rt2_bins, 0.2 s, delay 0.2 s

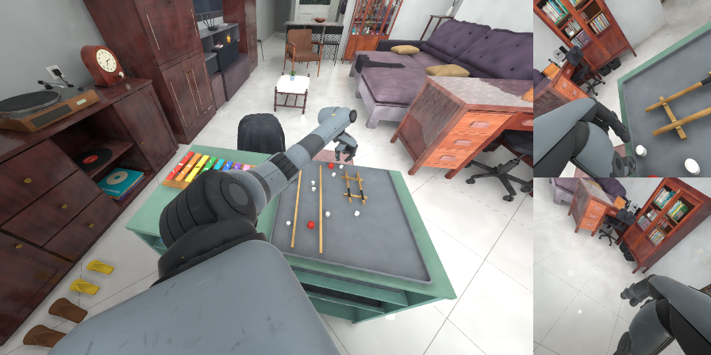R 335 -502 365, 0 0 -100, 100 0 0, 96, tips 17 -13 122, 29 106 123, 6 107 125, -18 107 121. L 690 463 53, 0 -1 -100, -90 43 0, 9, tips 17 -28 123, 25 -64 124, 6 -44 75, -13 -40 67. Base. Head 62 46. Camera 88 71 576, 33 61 -72, 88 -47 0

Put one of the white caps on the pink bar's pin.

0 128 128 128 128 128 128 0 128 128 128 128 128 128 128 128 128 128 128 128 127 125 118 128 128 128 232 128 128 128 128 128 128 128 128 128 128 128 128 128 128 128 128 128
